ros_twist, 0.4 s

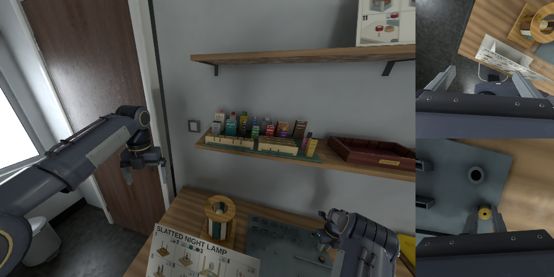R 451 -620 783, 0 0 -100, -7 -100 0, 23. L 457 184 1260, 0 0 -100, 0 -100 0, 110. Base. Camera 65 -6 1592, 91 -5 -41, -5 -100 0

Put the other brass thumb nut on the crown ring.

right_twist: {linear: {x: 0.001, y: 0.015, z: 0.072}, angular: {x: 0.01, y: 0.01, z: 0.11}}
right_gripper: {position: 0.014}
left_twist: {linear: {x: 0.000, y: 0.000, z: 0.000}, angular: {x: 0.00, y: 0.00, z: 0.00}}
left_gripper: {position: 0.110}
cmd_vel: {linear: {x: 0.000, y: 0.000}, angular: {z: 0.000}}
